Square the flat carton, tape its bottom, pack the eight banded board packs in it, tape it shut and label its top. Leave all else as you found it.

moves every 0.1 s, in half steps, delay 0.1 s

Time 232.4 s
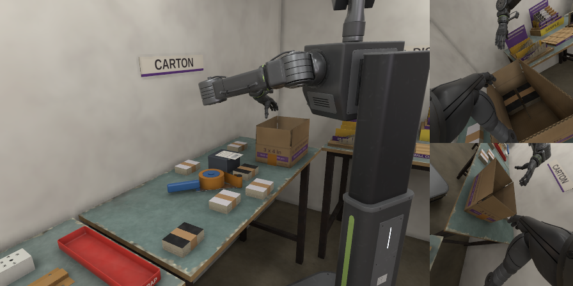C517 R647574642492595530407503464081t513469589i518610590m503611591r490611588l474605569e703514575 L560571578524597498448511415080t512529591i518393592m503392594r489392590l475397572e492530500

L355498411520490505500e447470335
R499498499 L355496411520490505500
L355496411520490505500
L355496411521490507500
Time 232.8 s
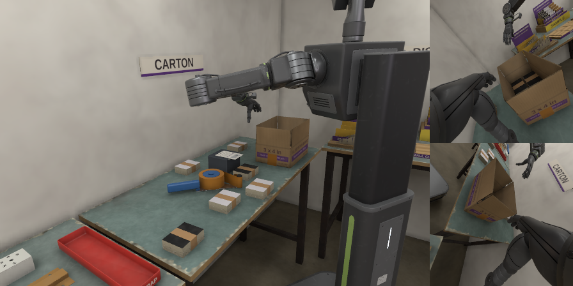C517 R647574642492595530407503464081t513469589i518610590m503611591r490611588l474605569e703514575 L537570564522597511453520414080t512529591i518393592m503392594r489392590l475397572e485525472

L355496411521490507500
L355496411521490507500
L357496412521490507500
L364496416520490505500
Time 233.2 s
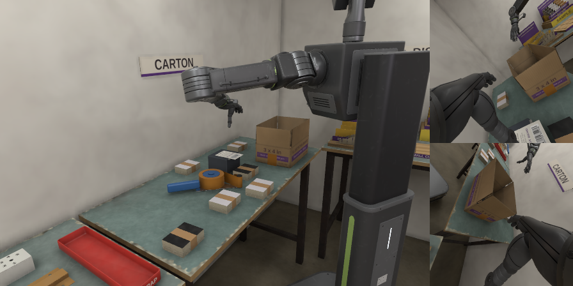C517 R647574642492595530407503464081t513469589i518610590m503611591r490611588l474605569e703514575 L514570550518595524456529415080t512529591i518393592m503392594r489392590l475397572e487517449

L401496441516492504500
L446496467
hold
L496500496
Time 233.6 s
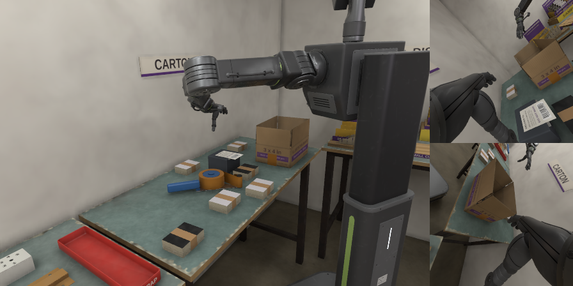C517 R647574642492595530407503464081t513469589i518610590m503611591r490611588l474605569e703514575 L501569543515594531459535416080t512529591i518393592m503392594r489392590l475397572e490512441

hold
hold
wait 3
L501502499
hold
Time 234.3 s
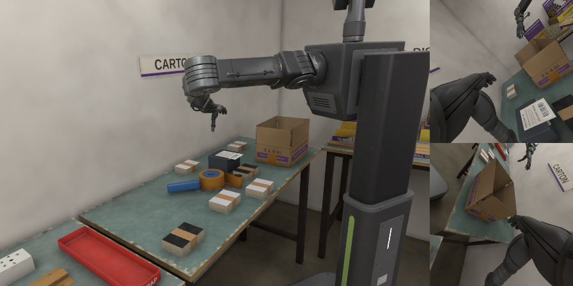C517 R647574642492595530407503464081t513469589i518610590m503611591r490611588l474605569e703514575 L501570543515594531459534416080t512529591i518393592m503392594r489392590l475397572e490512441

hold
hold
hold
B501501504
B504505514
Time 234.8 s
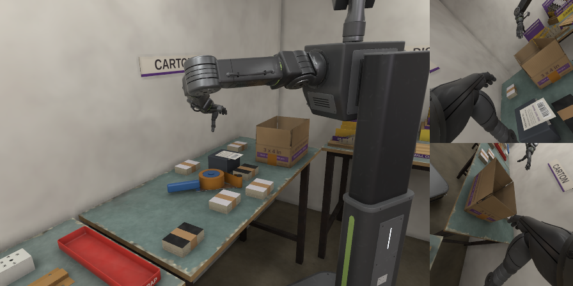C517 R646574642492595530407503464081t513469589i518610590m503611591r490611588l474605569e702514576 L501570543515594531459534416080t512529591i518393592m503392594r489392590l475397572e490512441

B507510528
B510516542
B513520554
B515524563
